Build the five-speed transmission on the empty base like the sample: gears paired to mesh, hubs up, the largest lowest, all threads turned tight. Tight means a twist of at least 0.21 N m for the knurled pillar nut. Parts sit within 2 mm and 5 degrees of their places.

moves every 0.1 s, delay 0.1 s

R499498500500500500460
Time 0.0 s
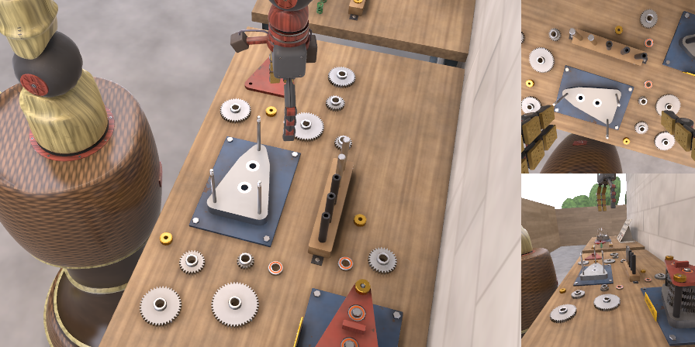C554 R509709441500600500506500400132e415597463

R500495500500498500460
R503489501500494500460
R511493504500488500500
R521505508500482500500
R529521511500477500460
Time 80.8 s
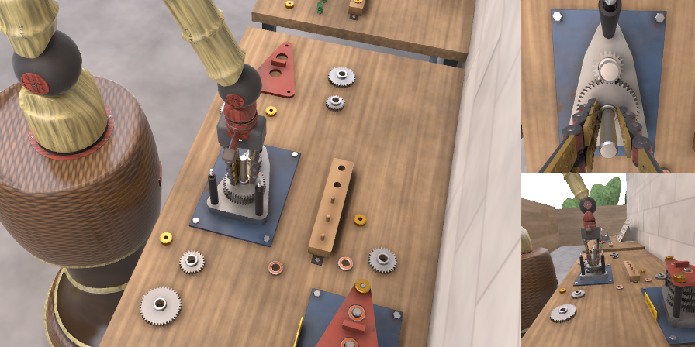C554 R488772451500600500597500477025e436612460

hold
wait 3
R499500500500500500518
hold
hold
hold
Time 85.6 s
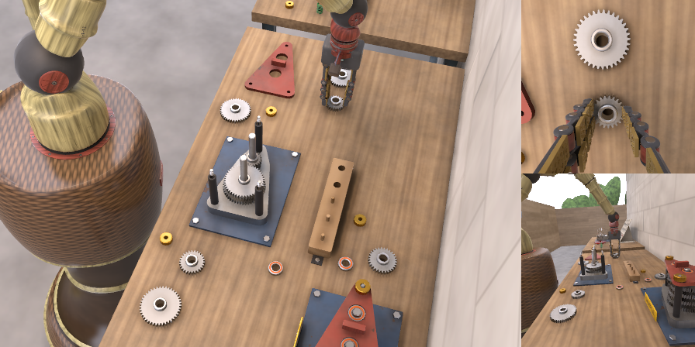C554 R546785522500600500596500472035e475641497

hold
hold
hold
R499491499
R498481498
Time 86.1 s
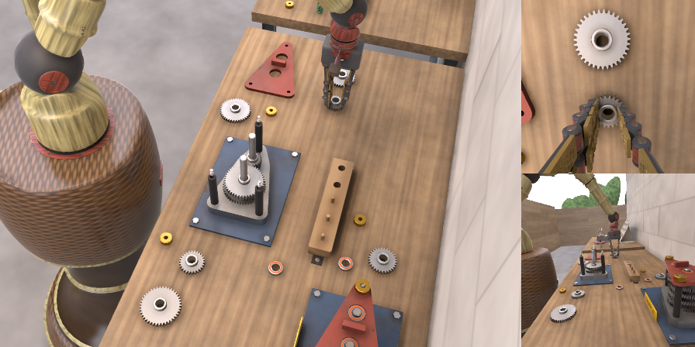C554 R546785522500600500596500472025e475641497

R495467495
R490458489
R483455482
R476458475
R471464470
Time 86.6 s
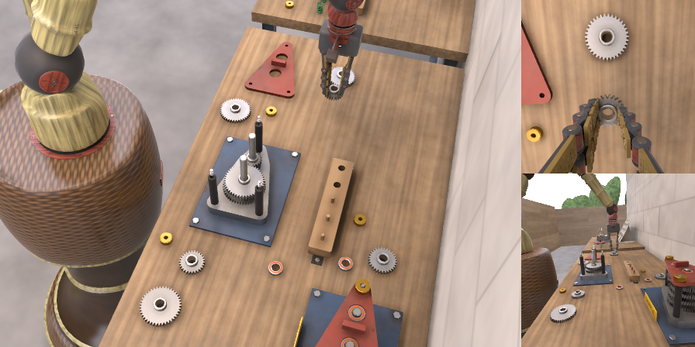C554 R542770518501600500596499472025e467629492

R469469467
R467474464
R466478463
R465480463
R464480463
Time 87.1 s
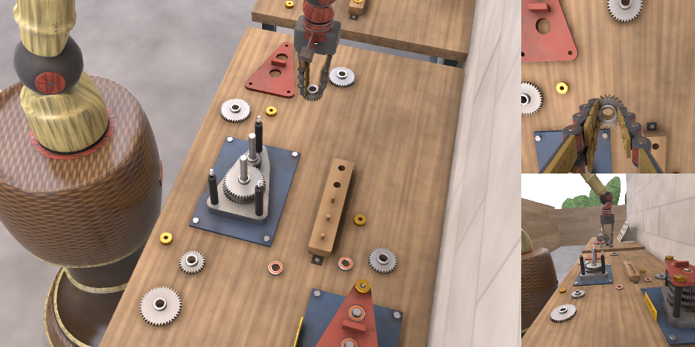C554 R526755501501600501596499472025e450615482

R464479462
R464480462
R464480462
R465481462
R465485462
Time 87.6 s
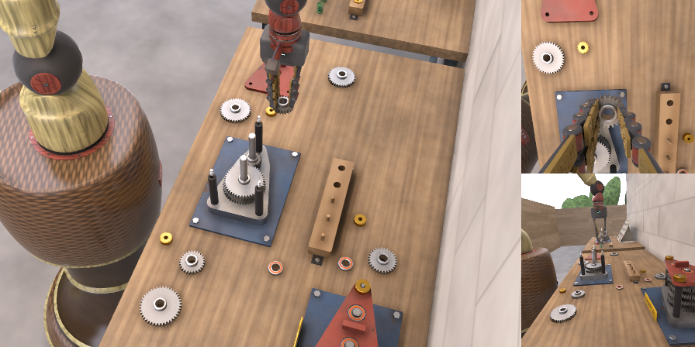C554 R508745482501600501596499472025e430605472

R467491464
R473503472
R481513480
R490517489
R497512495
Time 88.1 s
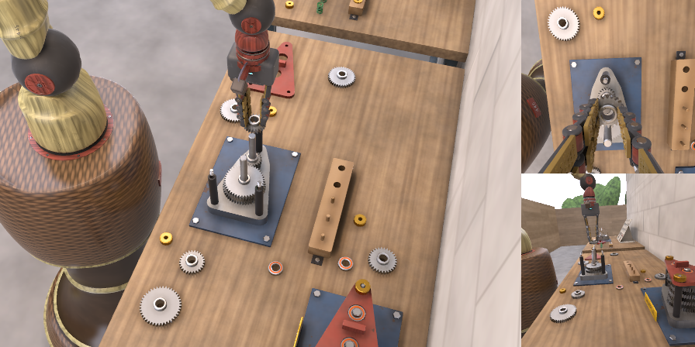C554 R494744467500600501596500472025e419602468

R499505498
hold
hold
R498498500
R499499500
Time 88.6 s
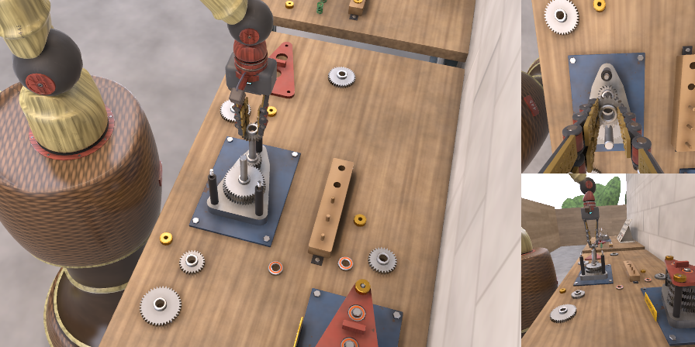C554 R493747466500600500596500472025e420602467

R499501499
R499502499
R499503499
R499504499
R499506499
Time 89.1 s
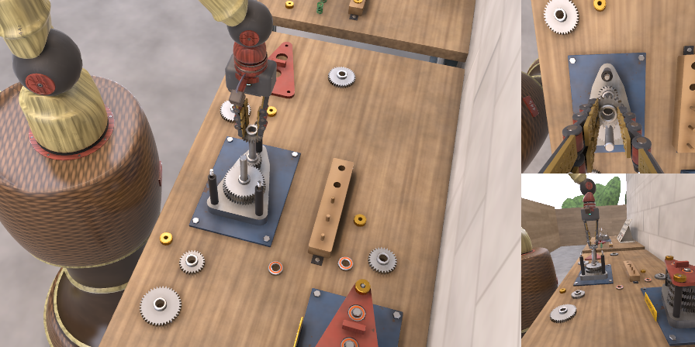C554 R493749466500600500596500472025e422603467

R499507499
R499511499
R499516499
R499523499
R499526499
